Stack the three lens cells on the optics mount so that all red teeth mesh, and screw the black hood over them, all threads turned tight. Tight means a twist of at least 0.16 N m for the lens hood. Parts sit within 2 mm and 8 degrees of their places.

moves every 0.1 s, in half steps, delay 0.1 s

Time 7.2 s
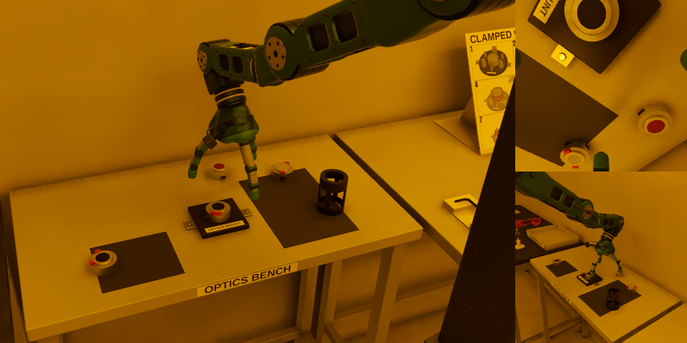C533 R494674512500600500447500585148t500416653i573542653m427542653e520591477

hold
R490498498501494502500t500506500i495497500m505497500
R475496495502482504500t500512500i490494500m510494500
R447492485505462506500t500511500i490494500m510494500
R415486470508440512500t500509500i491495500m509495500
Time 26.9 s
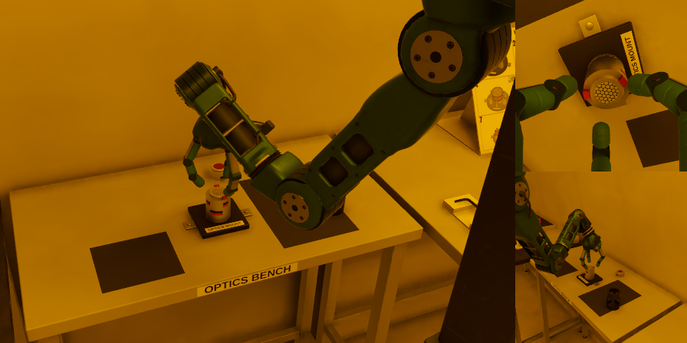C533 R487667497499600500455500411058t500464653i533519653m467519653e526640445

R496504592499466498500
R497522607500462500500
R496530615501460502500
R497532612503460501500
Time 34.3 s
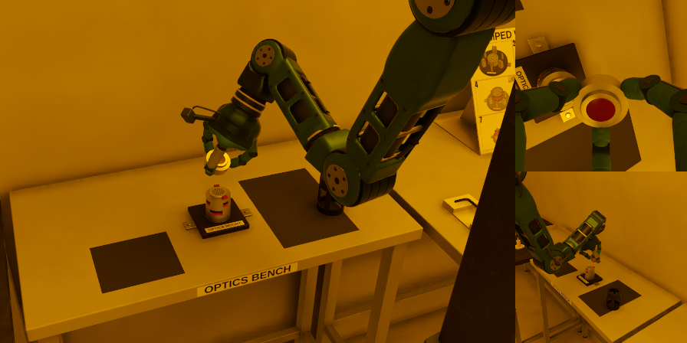C533 R486660500472591532546483587044t500471653i525515652m473516652e544628445

R497498481449550470500m521485490
R499498489463530472500m521485490
Rm521485490
Rm521485490
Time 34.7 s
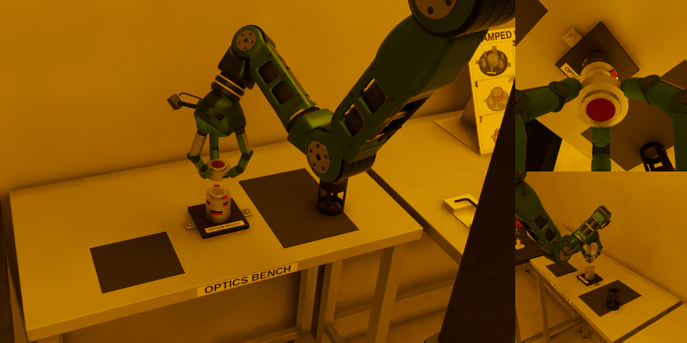C533 R486660495498600502575501566044t500471653i525515652m473516652e537623454

Rm521485490
Rm521485490
R500500500500500500500m521485490
Rm521485490
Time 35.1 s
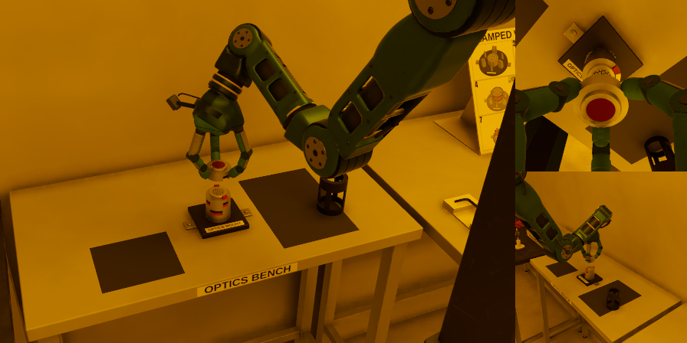C533 R487660495499600500576501565044t500471653i525515652m473516652e536622455

Rm521485490
R500498500m521485490
R500506500m521485490
R500526500497498499500m521485490
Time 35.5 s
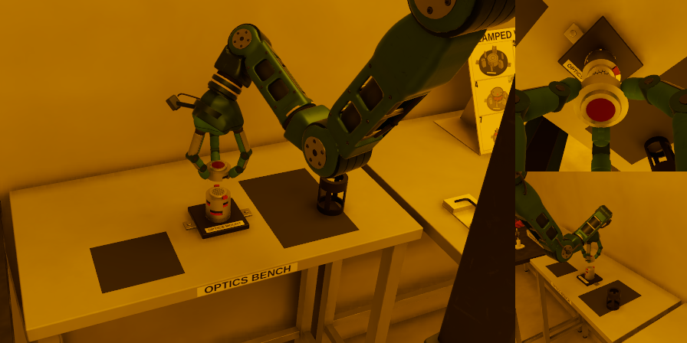C533 R487660495499600500576501565044t500471653i525515652m473516652e536622455

R500540500497496499500m520485490
R498540501m520485490
R500534500500498500500m520485490
R500524500m520485490
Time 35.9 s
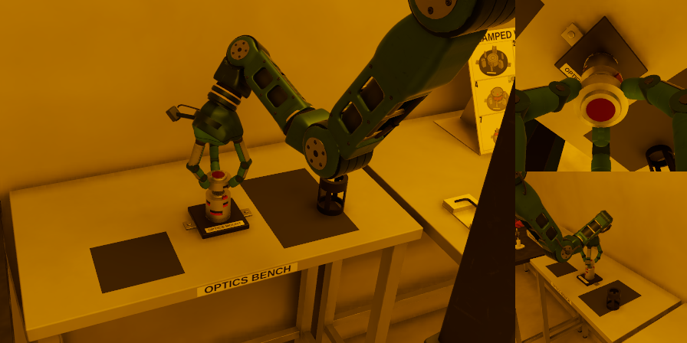C533 R486667495500600499575501566044t500471653i525515652m473516652e536623454

R500516500m520485490
R500512500m520484490
R502508499m520484490
Rm520484490
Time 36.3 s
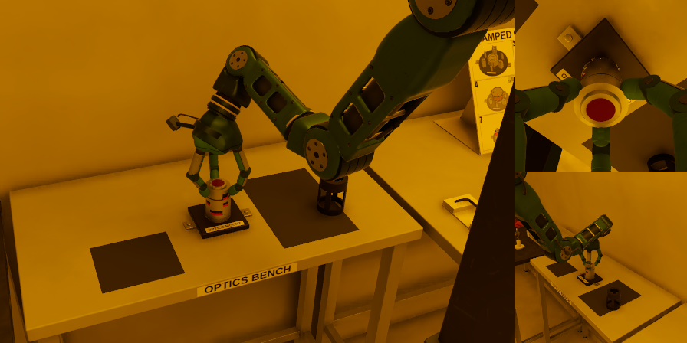C533 R486671495500600499575501566044t500471653i525515652m473516652e537623454

R500500500m520484490
Rm520484490
Rm520484490
Rt500510497i489494496m512491496
Rt500501500i499499500m501499500
R500498500t500499500i501500500m499500500
R500496500t500499500i501501500m499501500
R500486500t500498500i501501500m499501500
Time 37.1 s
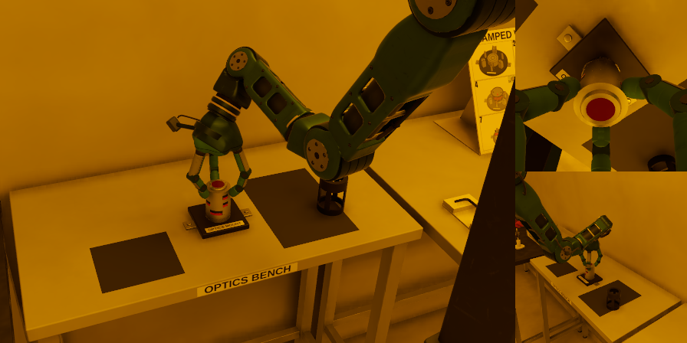C533 R486671495500600499575501566047t500469653i526515653m471517653e537623454

R500462500504500503500t500498500i502501500m498501500
R507444501507502505500t500492499i506504499m494504499
R524440503509508509500t500487499i511506500m490506499
R552452509508520507500t500486499i513507500m489507499
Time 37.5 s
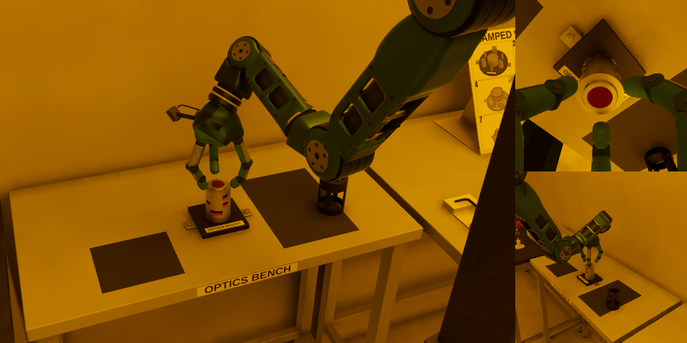C533 R487664495498600502575501566053t500465653i529517652m469518653e537623453

R586474519506532503500t500491500m493504500
R609494525503540501500
R622500527498546501500
R625502528497546499500
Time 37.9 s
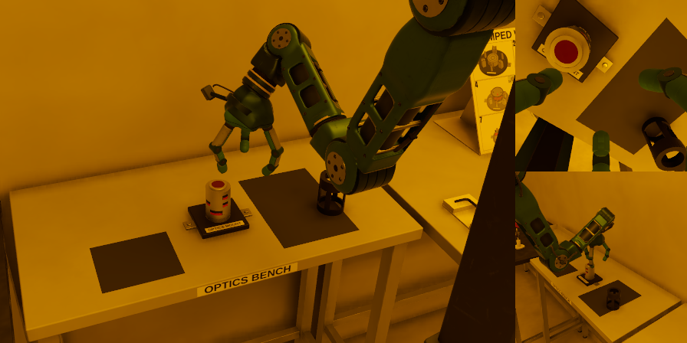C533 R503658499495600507587501549079t500452652i541524652m459524652e547627449

R625504528496546497500
R622508527494546497500
R618512529494546497500
R603514525493538495500
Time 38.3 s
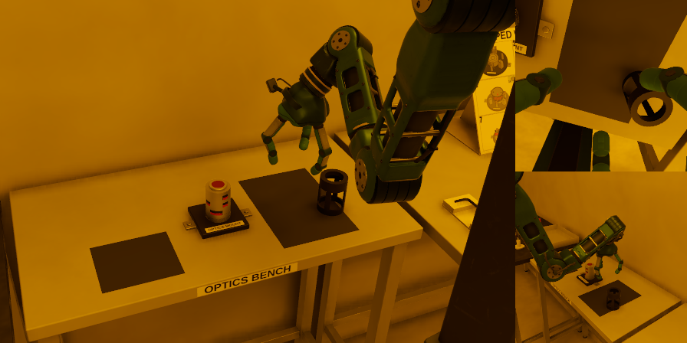C533 R529658505497600505598502517080t500452652i541524652m459524652e557630446

R573512519493526495500
R540506511494516497500
R515502503
R503500501
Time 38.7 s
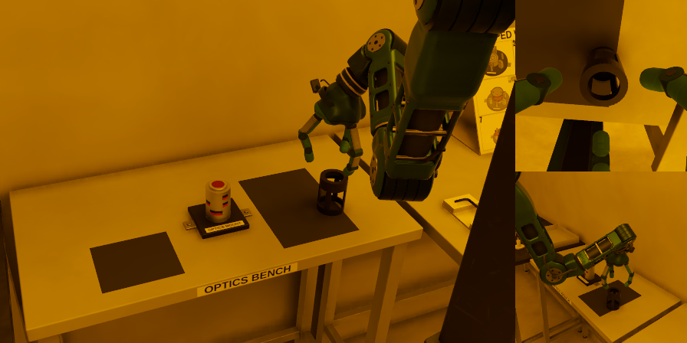C533 R545661509500600500600500496080t500452652i542524652m458524652e561629448

hold
hold
R501526497t500505500i496498500m504498500
R502550495
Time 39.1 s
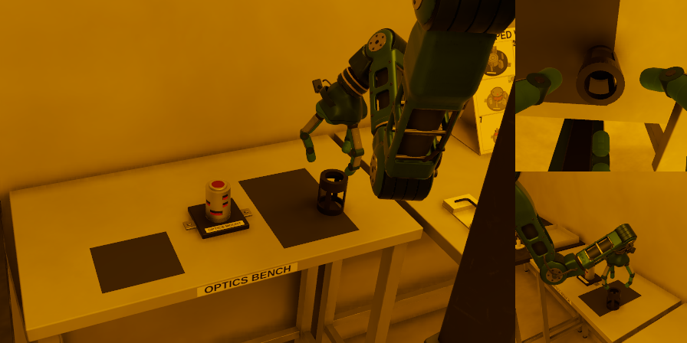C533 R546661509500600500600500495080t500452652i542524652m458524652e562629448

R500556496t500505500i496498500m504498500
R501544497t500505500i496498500m504497500
R499530498t500505500i496498500m504497500
R500520500t500505500i496498500m504497500
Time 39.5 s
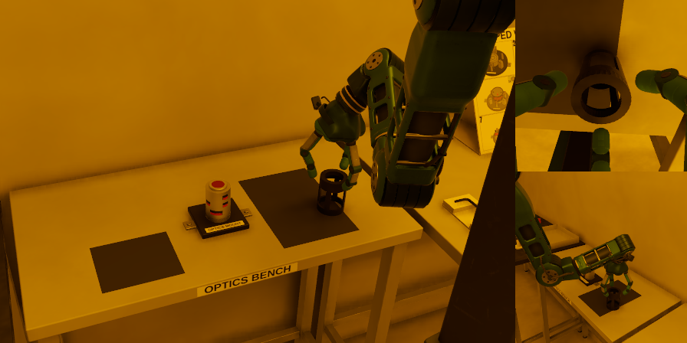C533 R546671509500600500600500495069t500458652i537522652m463522653e561630444

Rt500505500i496498500m504497500
Rt500505500i496498500m504497500
Rt500505500i496498500m504497500
Rt500501500i496498500m501500500
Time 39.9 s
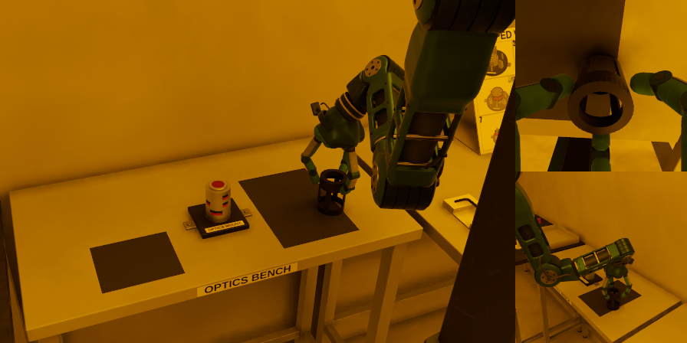C533 R546673509500600500600500495058t500464653i533519652m467519653e561630443

Rt500499500i496498500
Rt500504499i497498499m505497499
Rt500511497i489494497m513492496
Rt500518494i482490493m521488492
R497496499t500518494i480488492m522487491
R484480495501496502500
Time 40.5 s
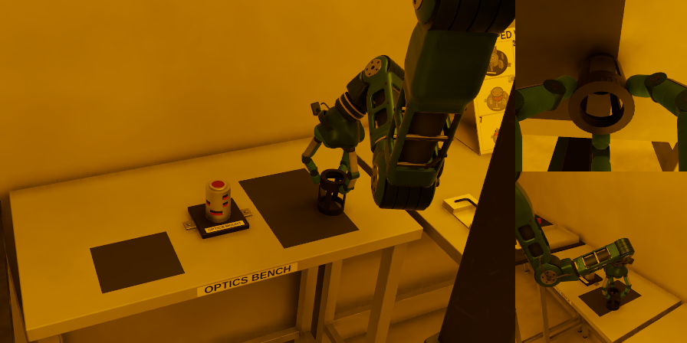C533 R546673509500600500600500495052t500467652i530517652m469518652e561630443

R464460492503492501500
R429434485504486500500
R399412478508478503500
R380404472512474505500
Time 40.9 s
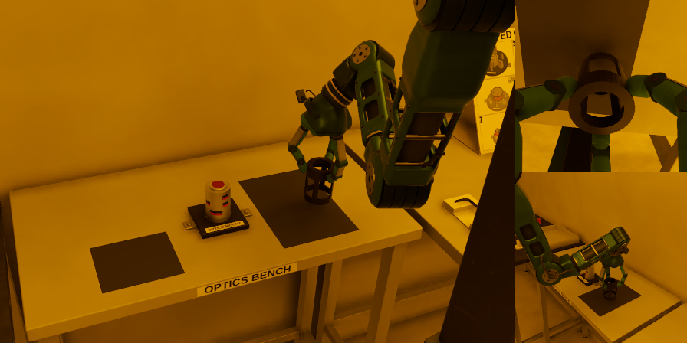C533 R535663506500600503600500503052t500467652i530517652m469518652e559630444

R375408472513474507500
R374422473507474505500
R374446475500474504500
R377482476493474499500
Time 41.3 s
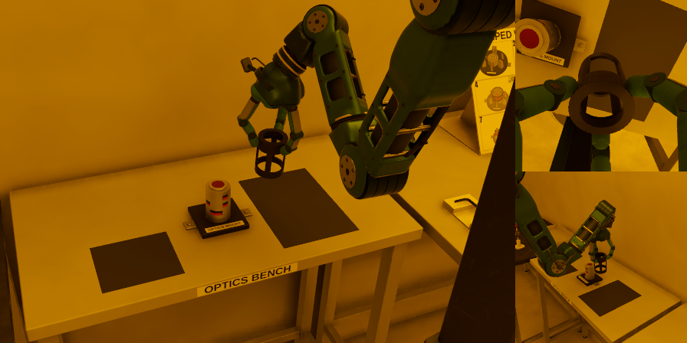C533 R509645500495599509597503522052t500467652i530517652m469518652e550628448

R384512476487476493500
R413528484489482492500
R445528490492488493500
R477518494
